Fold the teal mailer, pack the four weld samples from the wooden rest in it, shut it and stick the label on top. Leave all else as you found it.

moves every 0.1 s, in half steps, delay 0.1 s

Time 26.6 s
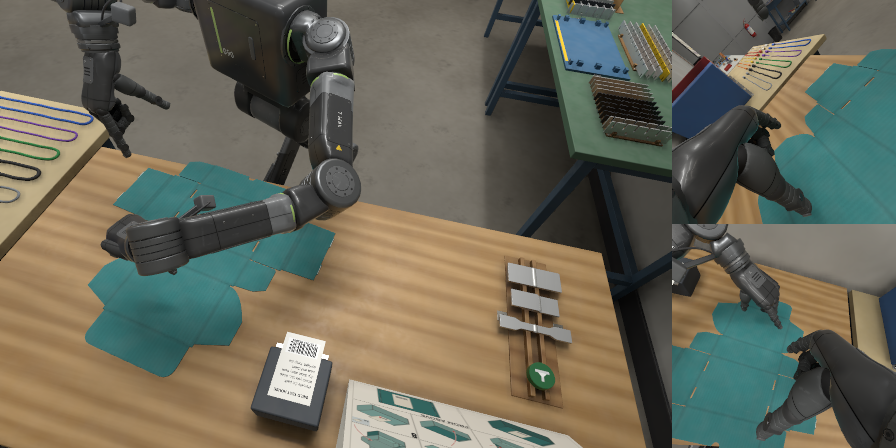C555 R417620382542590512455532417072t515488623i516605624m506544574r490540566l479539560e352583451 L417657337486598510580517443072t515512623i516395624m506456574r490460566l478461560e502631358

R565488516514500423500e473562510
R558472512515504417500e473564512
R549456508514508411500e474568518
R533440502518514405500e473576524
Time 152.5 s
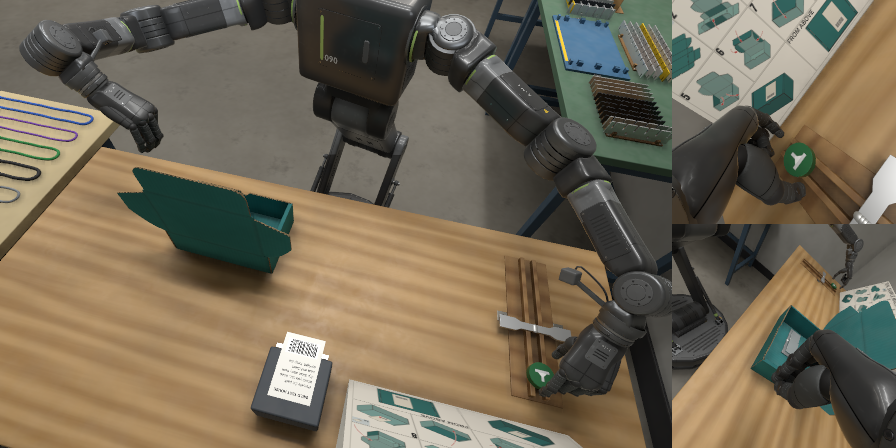C555 R404644400500600501597500476000t513541624i522549625m504550625r488551622l472553609e390621473 L611680288500600500559500581046t515495624i515411626m506456574r490460566l479461560e616623381

L498528502
L498514502
L501504504
hold
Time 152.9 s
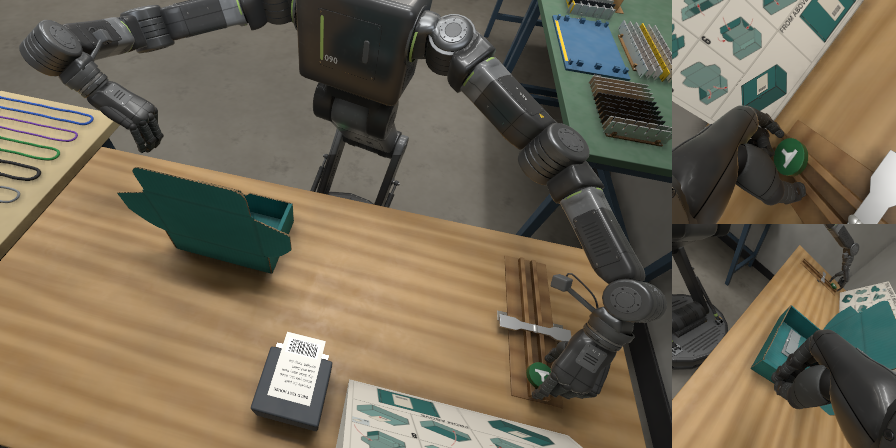C555 R404644400500600501597500476000t513541624i522549625m504550625r488551622l472553609e390621473 L610685288500600500559500581046t515495624i515411626m506456574r490460566l479461560e614626381

Lt500496500i500502500
Lt500490500i500507500
Lt500487500i500511500
Lt500488500i500499500
Lt500490500
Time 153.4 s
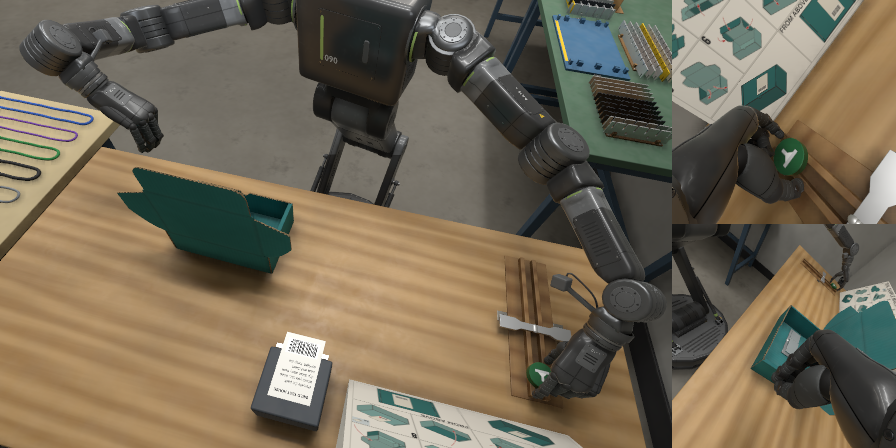C555 R404644400500600501597500476000t513541624i522549625m504550625r488551622l472553609e390621473 L610685288500600500559500581036t515487624i514415625m506456574r490460566l479461560e615626381

Lt500492500
Lt500503500i500501500
Lt501499499i501509500m500500499r500500499l500500499
Lt501494498i501516499m500500497r500500497l500500497
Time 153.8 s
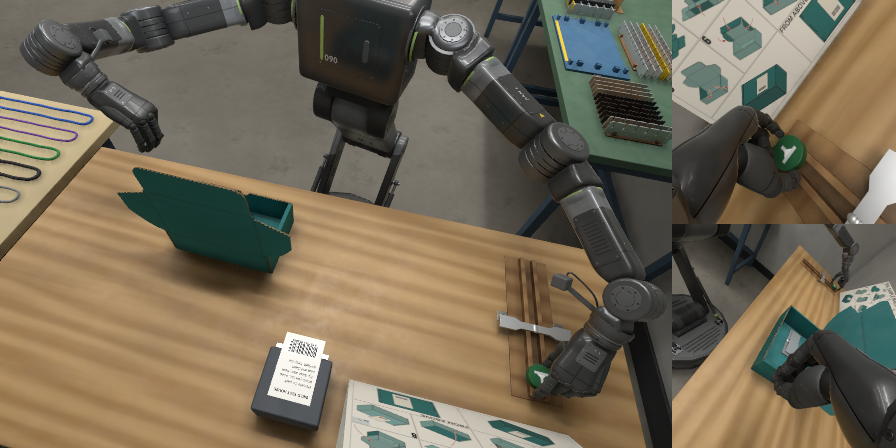C555 R404644400500600501597500476000t513541624i522549625m504550625r488551622l472553609e390621473 L611685288500600500559500581030t515479624i514412626m506456574r490460566l479461560e615626381

Rt501503499 Lt501489498i501517499l501500497
Lt500489498i501514499m500500497r500500497
Lt501487498i502514499m500500497r500500497l501499497
Lm500500497r500500497
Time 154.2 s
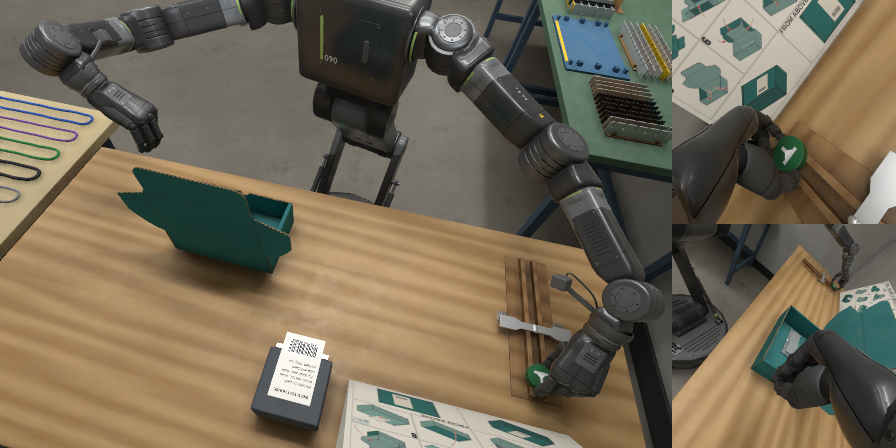C555 R404644400500600501597500476000t513541624i522549625m504550625r488551622l472553609e390621473 L610685288500600500559500581026t515479624i515419625m506456571r490460563l479461557e615626381

Li502515498m500500497r500500497
Lt501487497i501515498m500500497r500500497l500500498
hold
L498490502m500500497r500499497l500500498
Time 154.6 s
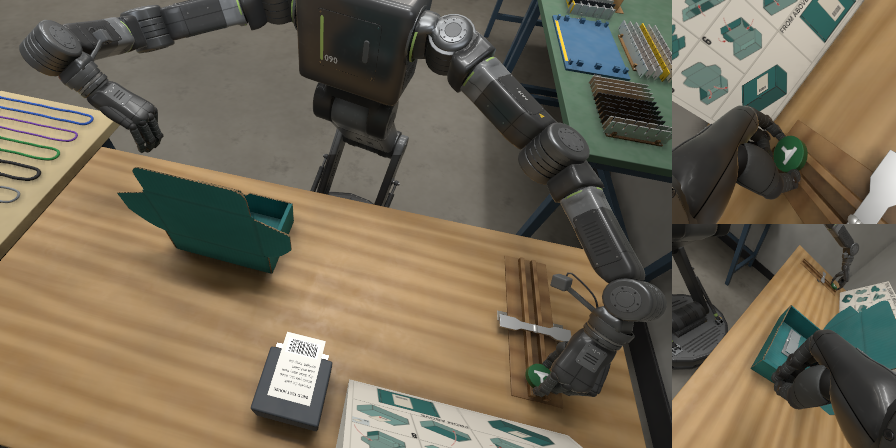C555 R404644400500600501597500476000t513541624i522549625m504550625r488551622l472553609e390621473 L610685288500600500559500581025t515478624i515419625m506456567r491460559l479460554e615626381

L500474502
L498448502e517474508
L493428507500498500500m500499498r499499499l500499499e528464512
L480414513
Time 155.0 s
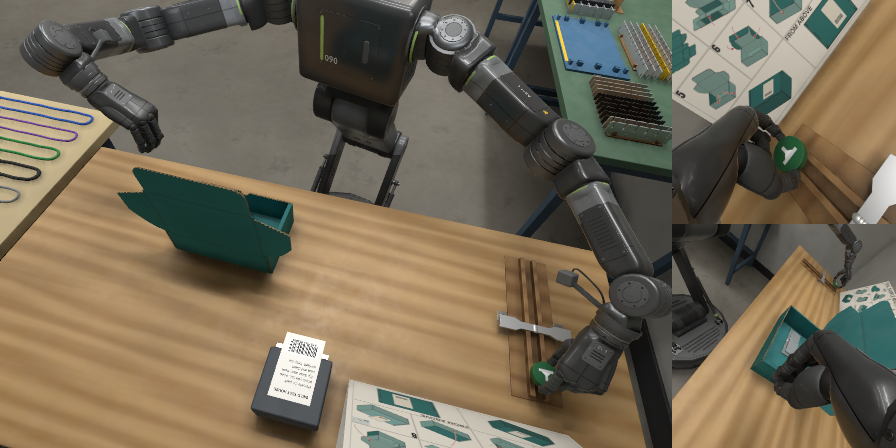C555 R404644400500600501597500476000t513541624i522549625m504550625r488551622l472553609e390622473 L610679288500600500559500581026t515479624i515420625m506456564r491459557l479460552e616624381

L464412521500496500500
L444426534500494500500r500498499l500499499
L422454549500492500500
L405480557500492500500
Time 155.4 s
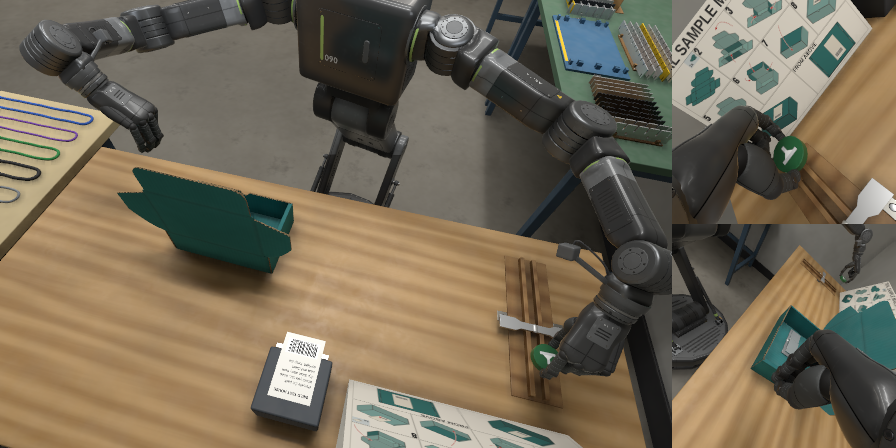C555 R404644400500600501597500476000t513541624i522549625m504550625r488551622l472553609e390621473 L602664293501600500556500583026t515479624i515420625m506455563r490458556l478459551e624617387

L399492562500492502500
L399494562500492502500
L399496562500492502500
L399494560500492502500
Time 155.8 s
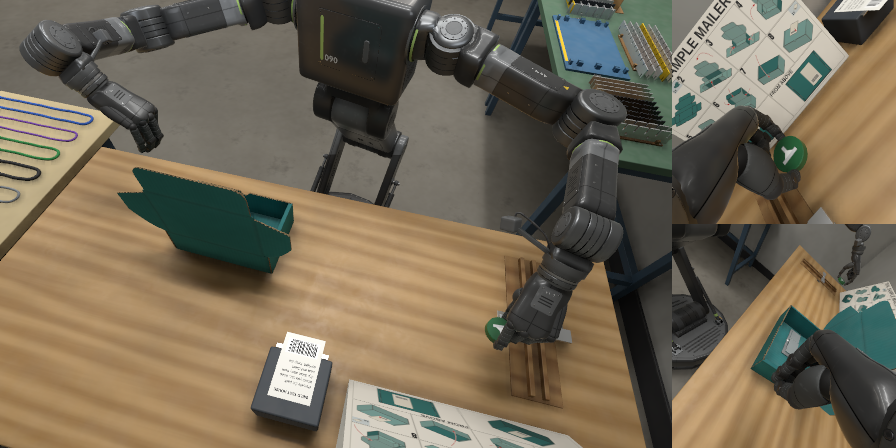C555 R404644400500600501597500476000t513541624i522549625m504550625r488551622l472553609e390621473 L582662304501600500551500586026t515479624i515420625m506455563r490457556l478458551e631614393

L397494562500492500500
L399494562500492500500e488498485
L399496562502492502500
L401496560502492502500
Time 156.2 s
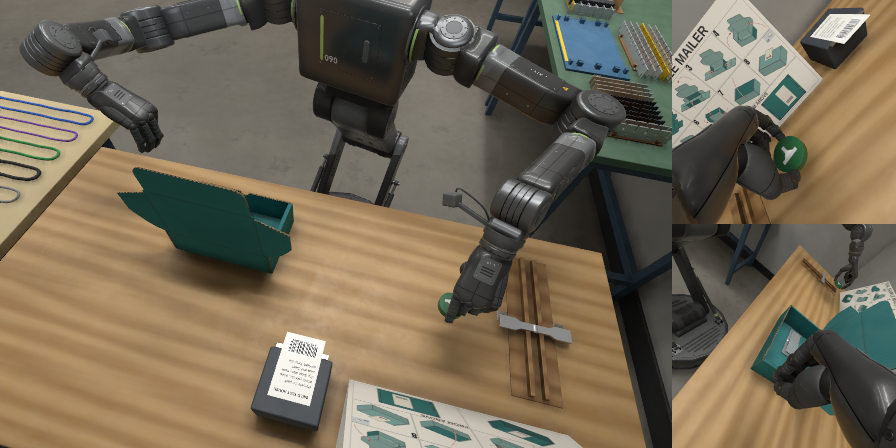C555 R404644400500600501597500476000t513541624i522549625m504550625r488551622l472553609e390621473 L561662316501600499546500589026t515479624i515420625m506455563r490457556l478458551e630615393

L399496562500492500500
L399496562500492500500
L401496560500492500500
L401496560500492500500
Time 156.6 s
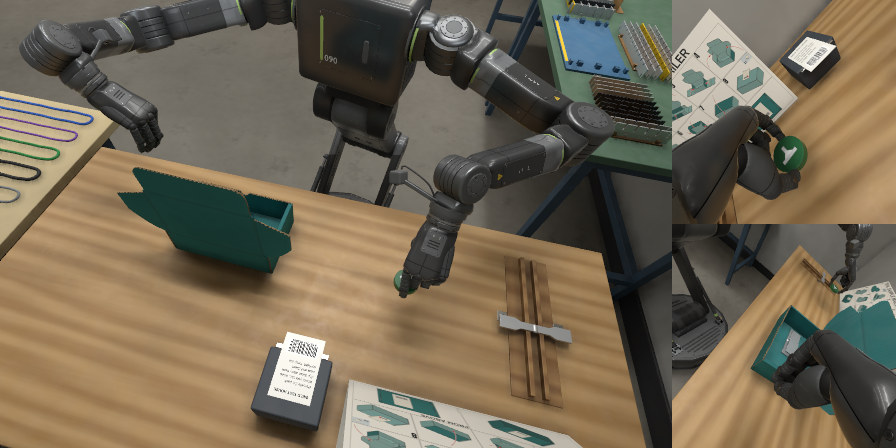C555 R404644400500600501597500476000t513541624i522549625m504550625r488551622l472553609e390622473 L540662329500600500541500591026t515479624i515420625m506455563r490457556l478458551e624617386

L401496560500492500500
Ri501502500 L401496561502492500500e423514452
L403496561502492500500
L403496561500492500500
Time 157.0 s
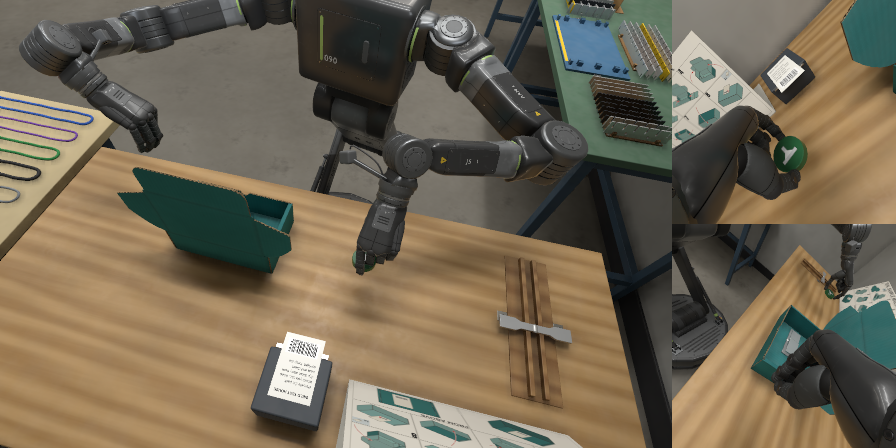C555 R404644400500600501597500476000t513541624i522549625m504550625r488551622l472553609e390622473 L520661341500600500536500593026t515479624i515420625m506455563r490457556l478458551e609621376

L401496561500492500500
L403496559500492500500
L403496559500492500500e384508475
L400498556500494500500e379506484
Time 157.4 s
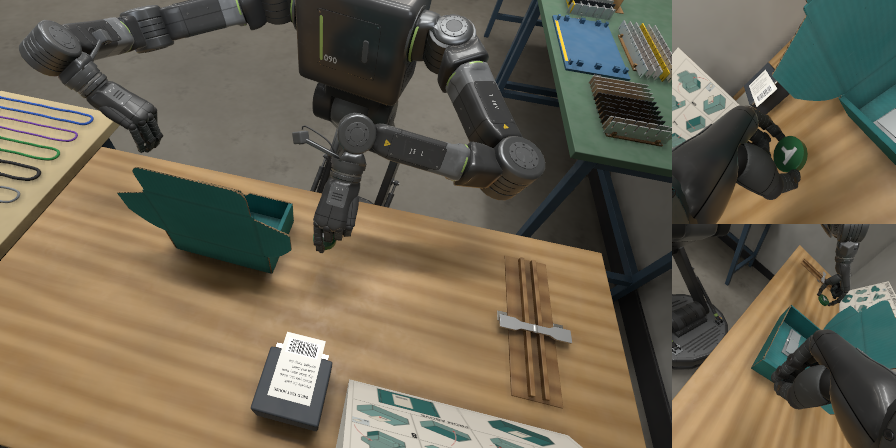C555 R404644400500600501597500476000t513541624i522549625m504550625r488551622l472553609e390621473 L500661353500600500530500595026t515479624i515420625m506455563r490457556l478458551e588625368

Ri500502500 L400498552500494500500e380504492
L401502543e383506501
L402504535498498500500e390502508
L401504527498498502500e397498514
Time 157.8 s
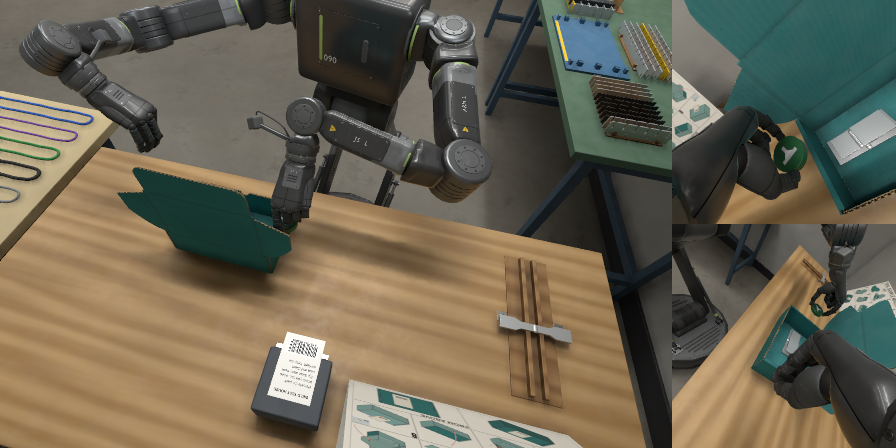C555 R404644400500600501597500476000t513541624i522549625m504550625r488551622l472553609e390621473 L478662362501600500527499596026t515479624i515420625m506455563r490457556l478458551e564626366

L400504521
L400508519
L400508519
L402506519
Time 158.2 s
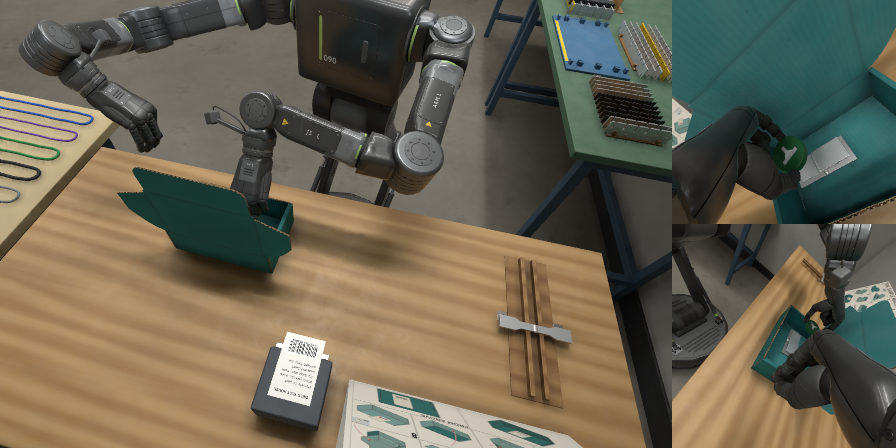C555 R404644400500600501597500476000t513541624i522549625m504550625r488551622l472553609e390622473 L457663367501600500526500597026t515479624i515420625m506455563r490457556l478458551e542626370

L400506521e407476543
L404508521e411456544
L413506516e423452544
L437502510
